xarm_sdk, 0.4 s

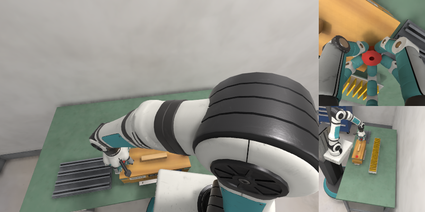R 196 391 161, 1 0 -100, 16 99 0, 28, tips 0 -22 146, 20 -7 146, 13 17 146, -12 18 146, -20 -6 146. Base. Camera 15 198 826, 61 7 -79, 12 -99 0
arm.set_servo_cartesian([195.6, 390.6, 161.1, -179.9, 0.4, 170.8])
arm.set_gripper_position(151)
arm.move_thumb(0.0, -22.4, 145.9)
arm.move_index(20.4, -6.8, 145.6)
arm.move_middle(12.8, 17.2, 145.8)
arm.move_ring(-12.5, 18.3, 145.9)
arm.move_little(-20.3, -6.5, 145.7)
base.move(0.0, 0.0, 0.0)

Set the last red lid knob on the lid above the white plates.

arm.set_servo_cartesian([195.8, 390.6, 161.4, -179.9, -0.1, 122.2])
arm.set_gripper_position(72)
arm.move_thumb(0.0, -15.0, 142.7)
arm.move_index(10.4, -2.0, 140.1)
arm.move_middle(7.2, 7.2, 140.1)
arm.move_ring(-7.7, 9.1, 141.0)
arm.move_little(-9.3, -3.5, 140.6)
base.move(-0.3, 0.0, 0.0)
